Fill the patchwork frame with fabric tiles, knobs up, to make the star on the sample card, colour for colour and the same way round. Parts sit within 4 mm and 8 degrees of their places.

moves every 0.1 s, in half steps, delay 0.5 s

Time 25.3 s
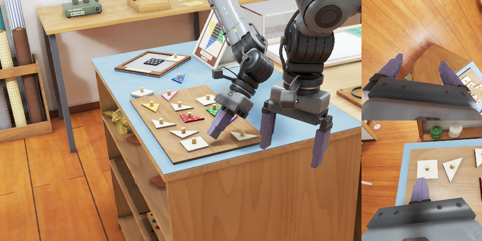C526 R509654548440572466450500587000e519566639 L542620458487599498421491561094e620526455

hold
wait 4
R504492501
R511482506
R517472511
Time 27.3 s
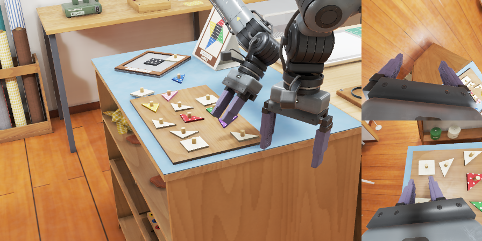C526 R515643552440572465450500587036e513562642 L542620457487599498421491561094e620526455

R446528485
R460528486
R477526489
R486520493
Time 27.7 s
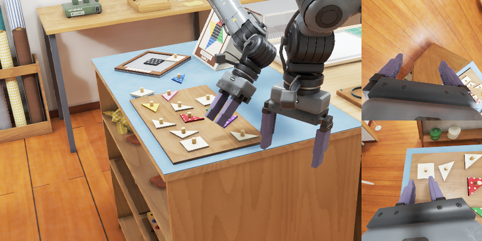C526 R507646550440572466450500587036e515564643 L542620458487599498421491561094e620526455

hold
hold
R500500500500500500464
hold
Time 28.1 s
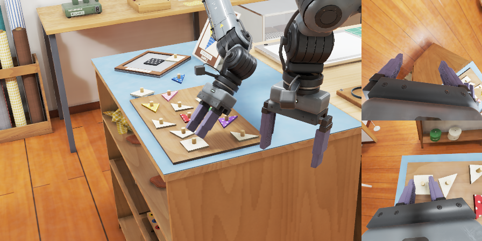C526 R496652546440572466450500587036e517565641 L542620457487599498421491561094e620526455

hold
hold
hold
hold
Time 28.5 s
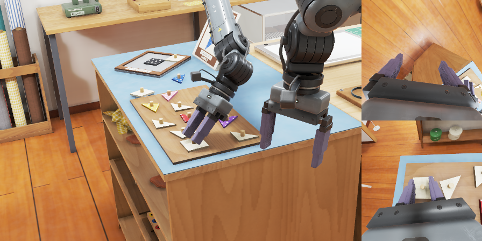C526 R495654546440572465450500587036e517565640 L542620458487599498421491561094e620526455

hold
hold
R500488500
R499474504e493498516
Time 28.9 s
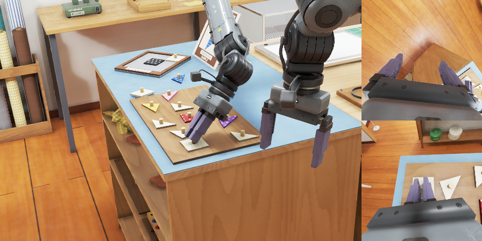C526 R495654546440572465450500587010e517565640 L542620458487599498421491561094e620526455

R493460524500504500500
R490456549500508500500
R483464575500512500500
R481478594502516500500
R479490603502518502500
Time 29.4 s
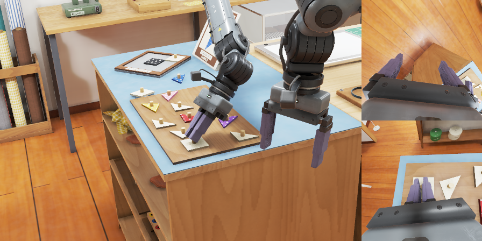C526 R495652546440572465450500587011e517565642 L542620457487599498421491561094e620526455

R479496603500518502500
R479500603500518502500
R479500603502518502500
R479500603502518500500
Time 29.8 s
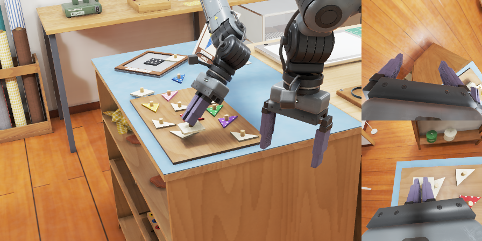C526 R492644559438572470456500590011e511561655 L542619457487599498421491561094e620526455

R479500603502518500500
R479502603502518502500
R479502601500518502500
R479500601500518500500e513478561
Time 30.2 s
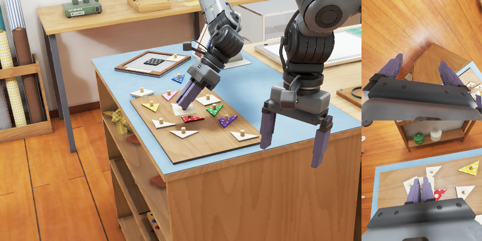C526 R488643582434572479469499595011e508555669 L542620458487599498421491561094e620526455

R479500603502518500500e517478562
R481502604502516502500e516476558
R481500602500516502500
R479500603500518502500
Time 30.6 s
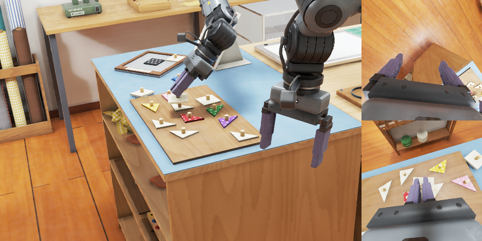C526 R484643605431572489482498598011e508550682 L542620458487599498421491561094e620526455

R479500603502518502500
R480500600502518502500
R481500602502518500500
R479500603500516500500
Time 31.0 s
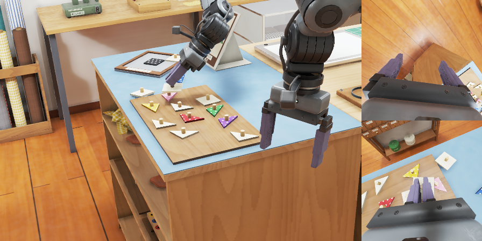C526 R479643628430572499495497600011e512544695 L542620457487599498421491561094e620526455

R479500603500516502500
R481500602500518502500
R481500602502518500500
R479500603502518500500
